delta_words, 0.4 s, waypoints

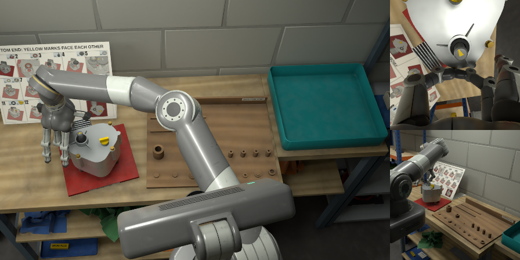R -369 1276 794, -1 100 0, -20 0 -98, 0, tips 0 -10 155, 30 97 176, 0 6 157, -30 95 176. Base. Camera 1441, 4 84 54, 100 -4 0

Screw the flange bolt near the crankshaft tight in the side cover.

R left 1 down 9 cw 20 open 1t500512493i500500500m500479487r500500500
